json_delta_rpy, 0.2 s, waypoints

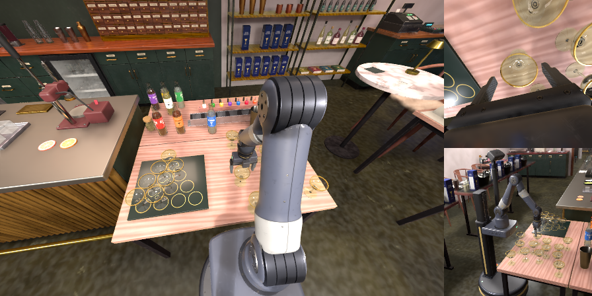R 444 -12 125, 0 0 -100, 1 -100 0, 98. Base. Head -7 48. Camera 19 144 777, 66 -8 -74, -12 -99 0

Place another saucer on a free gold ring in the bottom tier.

{"arm": {"position": {"x": -1.2, "y": -0.9, "z": -10.9}}, "base": {"forward": 0.0, "left": 0.1, "turn_left": 0.0}}
